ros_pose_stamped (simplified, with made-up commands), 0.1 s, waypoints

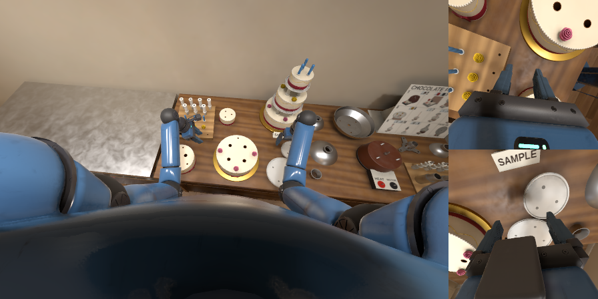R 515 -300 110, 0 0 -100, 0 -100 0, 94. L 490 188 130, 11 -43 -90, -97 -24 0, 44. Base. Camera 91 7 854, 42 5 -90, 11 -99 0
right_pose: {position: {x: 0.5149, y: -0.2998, z: 0.1101}, orientation: {x: -1.000, y: 0.000, z: 0.000, w: 0.000}}
right_gripper: {position: 0.0940}
left_pose: {position: {x: 0.4899, y: 0.1876, z: 0.1303}, orientation: {x: 0.767, y: -0.599, z: 0.180, w: 0.140}}
left_gripper: {position: 0.0442}
base: {forward: 0.0000, left: 0.0000, turn_left: 0.000}

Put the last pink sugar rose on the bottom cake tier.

right_pose: {position: {x: 0.5149, y: -0.3000, z: 0.1107}, orientation: {x: -1.000, y: 0.000, z: 0.000, w: 0.000}}
left_pose: {position: {x: 0.5311, y: 0.2725, z: 0.1103}, orientation: {x: 0.767, y: -0.600, z: 0.177, w: 0.140}}
base: {forward: 0.0001, left: 0.0002, turn_left: 0.001}
